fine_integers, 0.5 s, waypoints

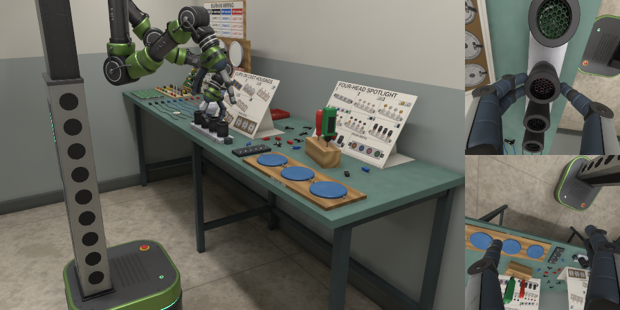R 279 -478 1129, 4 13 -99, -46 88 10, 126, tips 0 -75 146, 12 74 147, -12 74 147. L 537 83 889, 4 1 -100, -100 -7 -4, 47, tips 0 34 145, 12 -31 146, -12 -31 146. Base. Camera -251 -1620 1380, 43 83 -34, 88 -47 -2
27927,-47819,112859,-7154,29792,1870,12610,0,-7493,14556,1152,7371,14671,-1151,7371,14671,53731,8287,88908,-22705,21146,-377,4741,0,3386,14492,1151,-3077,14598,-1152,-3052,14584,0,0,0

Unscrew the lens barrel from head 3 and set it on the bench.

27939,-47868,112838,-7155,29797,1868,12610,0,-7483,14560,1151,7360,14675,-1152,7360,14675,53745,8096,89046,-30687,4761,-62,3252,0,1758,14176,1151,-2007,14380,-1152,-2065,14369,2,-17,-5
